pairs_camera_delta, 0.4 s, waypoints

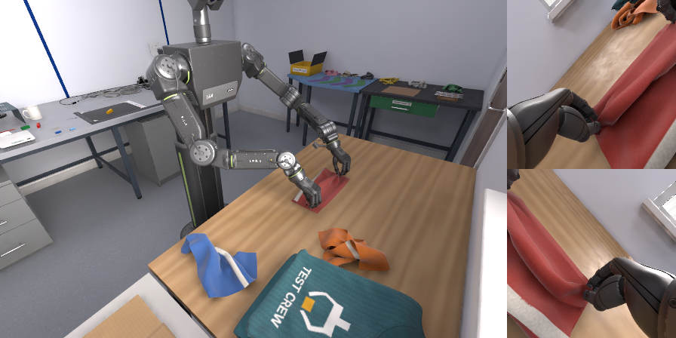R 221 128 913, 9 86 51, 87 19 -47, 0, tips 14 37 102, 17 48 105, 3 49 105, -11 44 103, -23 45 92. L 386 19 1078, 7 87 49, -60 -36 71, 0, tips 15 -36 103, 18 -49 105, 3 -48 105, -10 -43 102, -23 -45 91. Base. Camera 1412, -3 -84 -54

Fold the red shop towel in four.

R: position x=-16 y=-25 z=-1 rotation rx=-0.5 ry=+0.3 rz=-0.4 thumb thumb_x=+1 thumb_y=+10 thumb_z=-5 index index_x=+0 index_y=-9 index_z=-3 middle middle_x=+0 middle_y=-5 middle_z=-2 little little_x=+0 little_y=+0 little_z=+0 | L: position x=-13 y=-25 z=-3 rotation rx=-0.6 ry=+0.4 rz=-0.5 thumb thumb_x=+0 thumb_y=-12 thumb_z=-5 index index_x=-1 index_y=+9 index_z=-3 middle middle_x=+0 middle_y=+4 middle_z=-2 ring ring_x=+0 ring_y=+0 ring_z=+0 little little_x=+0 little_y=+1 little_z=+0 | base forward=+0 left=+0 turn_left=+0.0
